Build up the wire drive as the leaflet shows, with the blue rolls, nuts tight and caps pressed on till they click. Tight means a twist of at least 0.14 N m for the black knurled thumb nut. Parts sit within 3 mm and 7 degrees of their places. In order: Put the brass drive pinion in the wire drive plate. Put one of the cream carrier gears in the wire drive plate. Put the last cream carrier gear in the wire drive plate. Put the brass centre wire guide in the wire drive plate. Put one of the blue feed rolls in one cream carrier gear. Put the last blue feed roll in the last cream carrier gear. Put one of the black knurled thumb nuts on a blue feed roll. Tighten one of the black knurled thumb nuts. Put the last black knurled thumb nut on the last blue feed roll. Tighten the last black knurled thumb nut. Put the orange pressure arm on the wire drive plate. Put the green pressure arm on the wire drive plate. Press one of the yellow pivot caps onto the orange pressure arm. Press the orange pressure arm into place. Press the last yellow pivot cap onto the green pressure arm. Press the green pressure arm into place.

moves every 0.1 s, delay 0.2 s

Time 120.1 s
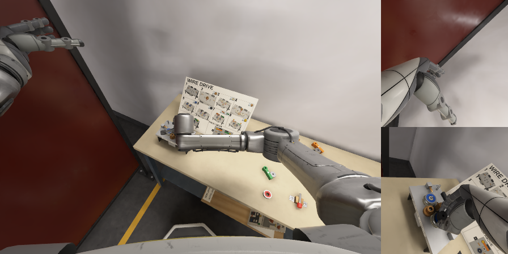C551 R484663369499600500492500600018t516532634i526567635m507566635r489546560e572608316 L421536351551510585585507448104t509510633i525388635m506387635r489387631e349569258

R500499498500525498500t501521493
R501499499500508499500t501521493
R501498499t501520494
Rt501520494
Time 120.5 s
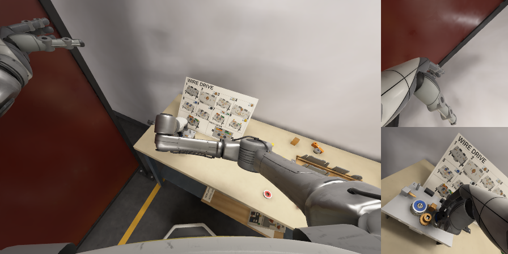C551 R485663369500600500550500587018t516532634i526567635m507566635r489546560e554615311 L421536351551510585585507448104t509510633i525388635m506387635r489387631e350569259

Rt500511497i499494498m499495498
R500497499t500501500i500499500m500499500
Rt500499500i500501500m500501500
R501496499
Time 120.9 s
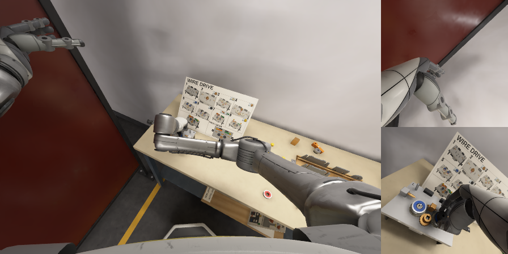C551 R485663369500600500550500586018t516532634i526567635m507566635r489546560e553615311 L421536351551510585585507448104t509510633i525388635m506387635r489387631e349569258

R501496499500491500500t500500499i500501499m500501499
R501497499500471500500t500499500i500501500e531491510
R501499499500455500500t499497500i500504500m500504500
R502499499500448500500t499496500e553478514
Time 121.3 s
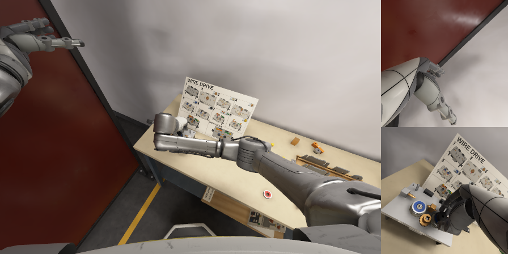C551 R485662369500600500547500588022t515530634i526569635m507569635r489546560e555614311 L421536351551510585585507448104t509510633i525388635m506387635r489387631e350569258

R503500499499447500500t500498500r500500501
R502499499499447501500m500502500r500498505e544467515
R501499498499447501500t500501500m500501500r500497507
R501498499499447501500r500498507
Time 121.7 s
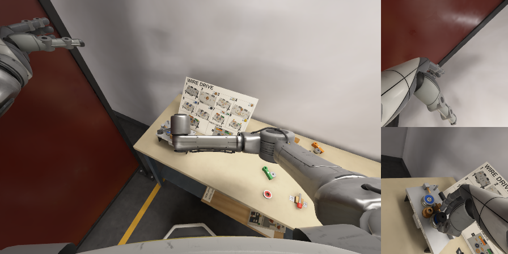C551 R484662369502600501481499598029t515527634i526573635m507572635r489546560e574606317 L421536351551510585585507448104t509510633i525388635m506387635r489387631e349569258

R502499499498449501500r500499506
R502498500498454502500r500500504e500439530
R502498499498459502500
R502497500499473501500
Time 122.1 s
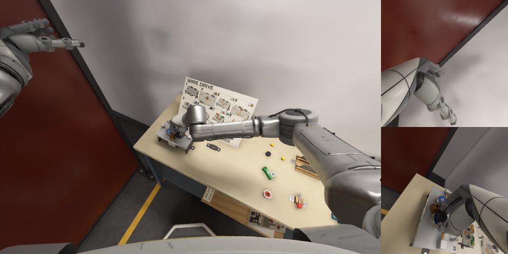C551 R484663369502600501419501559029t515528634i526573635m507573635r489543569e584590325 L421536351551510585585507448104t509510633i525388635m506387635r489387631e349569258

R502496502500488501500
hold
hold
R502500498
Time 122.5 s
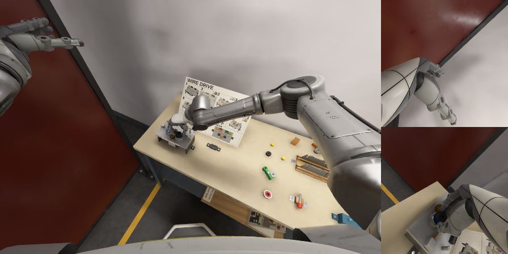C551 R484662369501600501402500522029t515528634i526573635m507573635r489543571e581570333 L421536351551510585585507448104t509510633i525388635m506387635r489387631e349569258

hold
hold
R501500498
hold
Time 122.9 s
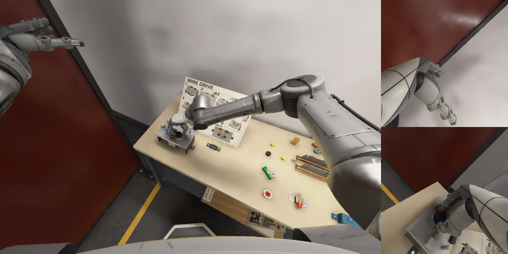C551 R484662369500600501402500522029t515528634i526573635m507573635r489543571e580570333 L421535351551510585585507448104t509510633i525388635m506387635r489387631e349569258

hold
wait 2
R500500499t500502500i500498500m500498500
R500501499t501505500i500495500m500495500
R500501499
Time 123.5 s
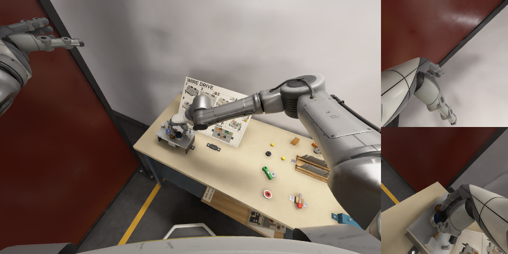C551 R484662369500600501402500522029t515528634i526573635m507573635r489543571e580570333 L421535351551510585585507448104t509510633i525388635m506387635r489387631e349569258

R501500499t501504500i500495500m500495500
Rt500499500i500495500m500495500
R501500498499502500500t500501500i500499500m500499500
R500500498499514500500t501512497i499495498m500495498r500500499e509527489
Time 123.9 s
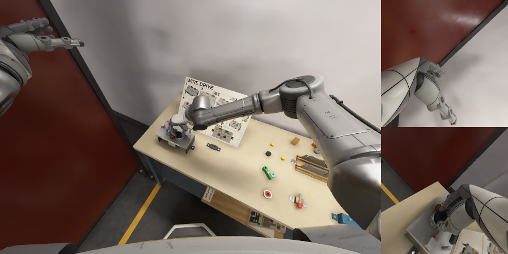C551 R484663369500600501402500522021t515530634i526568636m507568636r489543571e580570333 L421535351551510585585507448104t509510633i525388635m506387635r489387631e349569258

R501500498500528500500t502523493i498491497m499491496r500500497
R502500498501538500500t503531489i498488496m499488494
R501500498501545500500t503529489r500500497
R500499499501551500500t503528490i498486495m500486494r500500497
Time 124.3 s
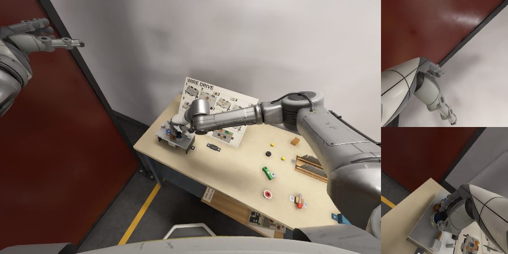C551 R484663369501600499411501546019t516532634i526567635m507567635r489543569e584580329 L421536351551510585585507448104t509510633i525388635m506387635r489387631e349569258

R500499499502554500500t503527490r500500497e475548477
R500499499502553500500t503527490r500500497
R500499499501553500500t503527490i497486495r500501497
R500499499501553500500t503528490r500501497e447525486
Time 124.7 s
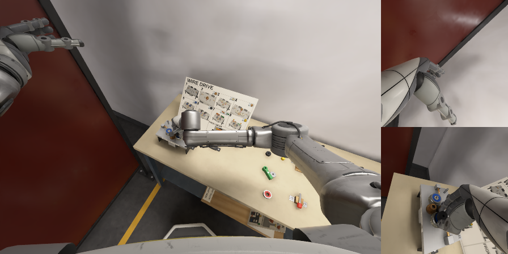C551 R484663369500600499463501593018t516533634i527566635m507567635r489543565e580602318 L421536351551510585585507448104t509510633i525388635m506387635r489387631e349569258

R500499499501554499500t503528490
R500499499501547498500t503528490r500501498
R500499498501529499500t503528489
Rt503529489r500501499
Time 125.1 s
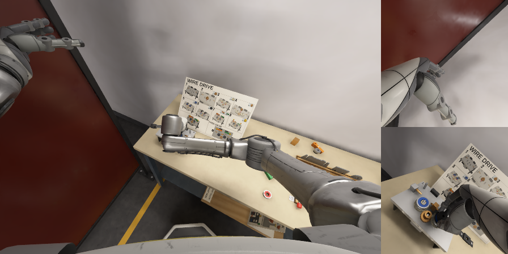C551 R484663369499600500535501594018t516532634i527566635m508567635r489545562e561614312 L421536351551510585585507448104t509510633i525388635m506387635r489387631e349569258

R502499499500502499500t503528489r500502499
R502499499t503527490m498485493
Rt503528490
Rt502518494i498492497m499490496
